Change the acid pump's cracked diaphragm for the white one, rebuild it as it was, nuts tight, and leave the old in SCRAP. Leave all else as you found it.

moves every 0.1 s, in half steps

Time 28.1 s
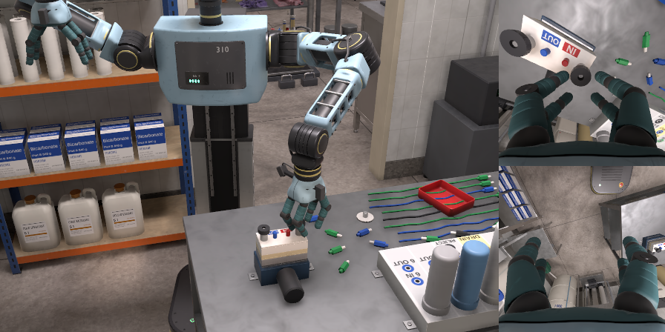C531 R385604561500600500600500497112t519434631i519566631m481566631r481434631e355586622 L529690508500600500576500565035t518526631i519475630m481477630r481523630e563610572

L488500495500574500500m500497501r500503501
L482500495500616500500
L478498496500640500500e485510489
L478498502500648500500
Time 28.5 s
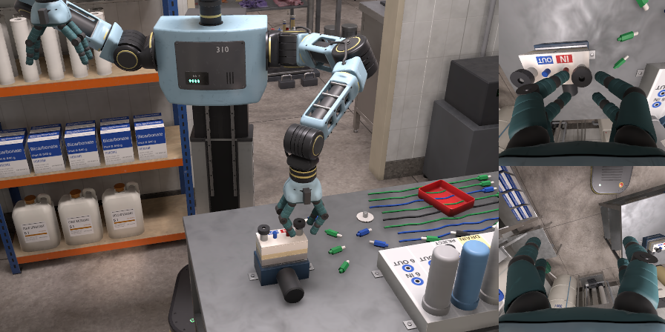C531 R385604561500600500600500497112t519434631i519566631m481566631r481434631e355586622 L526690506500600500600500505034t518526631i519475631m481475631r481525631e562612571

L477498506500650500500
L479498513500652500500
L481500517500652500500
L487500521500652500500
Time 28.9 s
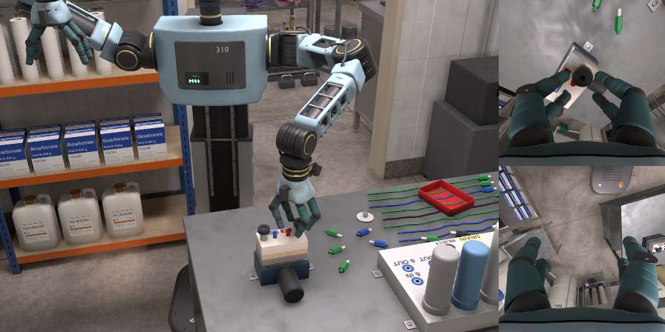C531 R385604561500600500600500497112t519434631i519566631m481566631r481434631e355586622 L522690508500600500566500425034t518526631i519475631m481475631r481525631e561613571

L490500523500650500500
L494498524500650500500e512502507
L498498526500650500500e512498507
L504498526500652500500
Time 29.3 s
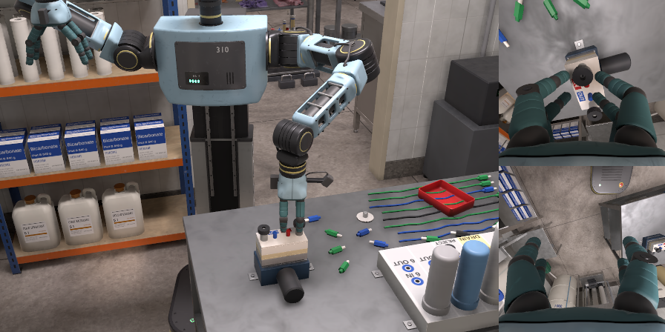C531 R385604561500600500600500497112t519434631i519566631m481566631r481434631e355586622 L521690512500600500484500401034t518526631i519475631m481475631r481525631e564614572

L510500525500652500500
L515500521500650500500
L521500517500650500500
L523500514500650500500
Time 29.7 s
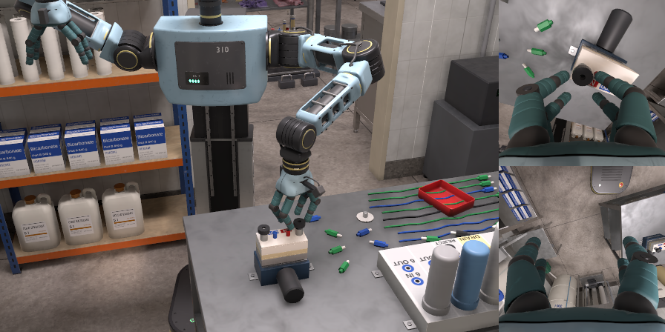C531 R385604561500600500600500497112t519434631i519566631m481566631r481434631e355586622 L524690515500600500413500451034t518526631i519475631m481475631r481525631e568615574

L525498510500652500500e517506511
L524498504500652500500e512506507
L524498500500652500500e508504505
L523500494500650500500e504506502
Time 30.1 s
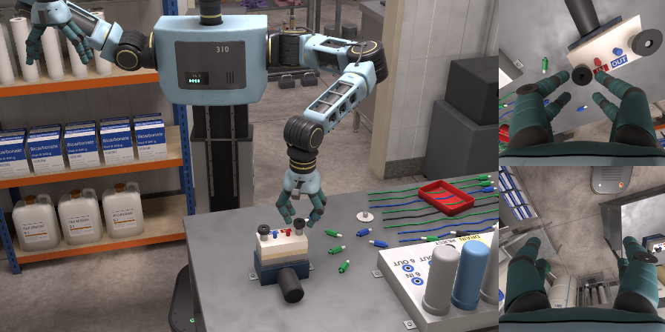C531 R385604561500600500600500497112t519434631i519566631m481566631r481434631e355586622 L527690515500600500407500537034t518526631i519475631m481475631r481525631e571616576

L521500489500650500500
L517500485500650500500
L513498481500652500500
L507498482500632500500t500489500i500511500m500511500r500489500
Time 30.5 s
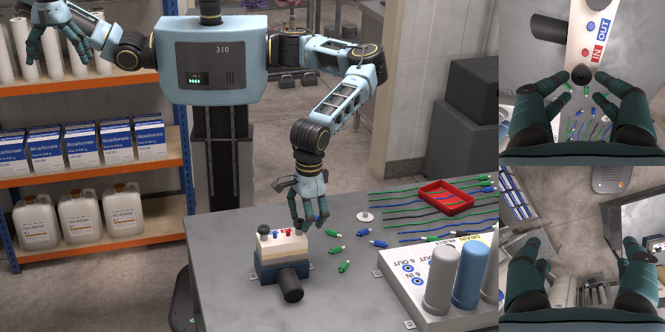C531 R385604561500600500600500497112t519434631i519566631m481566631r481434631e355586622 L530690512500600500470500595034t518525631i519475631m481475631r481525631e571618576

L503498486500598500500
L502500494500558500500t500499500i500502500m500503500r500497500
L502500498498528500500t500497498i500508497m500507497r500493497
Lt500491496i500517493m500514494r500486494
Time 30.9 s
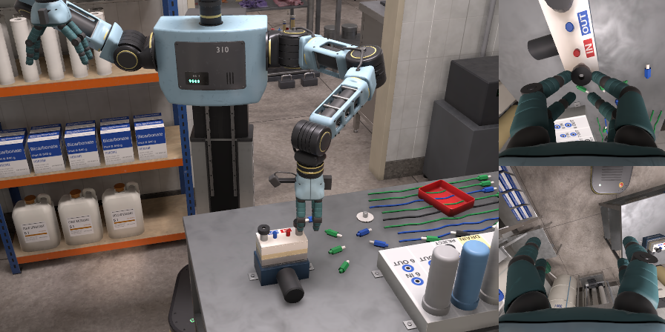C531 R385604561500600500600500497112t519434631i519566631m481566631r481434631e355586622 L531690511500600500504500600023t518519630i519480631m481485630r481515630e570619575

Lt500487495i500522491m500519491r500481491
L500498504
Lt500486495i500523491m500510495r500490495
L500498504500492500500m500509496r500491496
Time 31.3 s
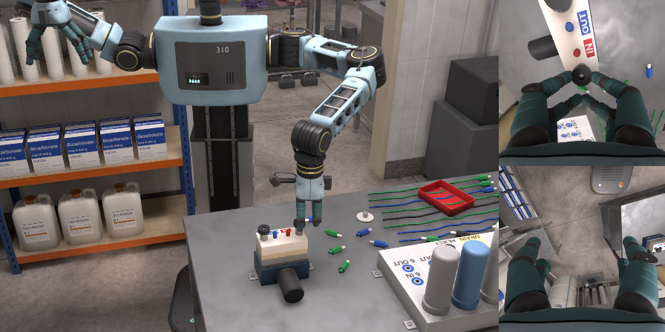C531 R385604561500600500600500497112t519434631i519566631m481566631r481434631e355586622 L531690511500600499504501600020t518518630i519481630m481494626r481506626e570619575

L499498512500452500500e498494498
L497498520500404500500e502488502
L494498524500368500500
L488498523500354500500
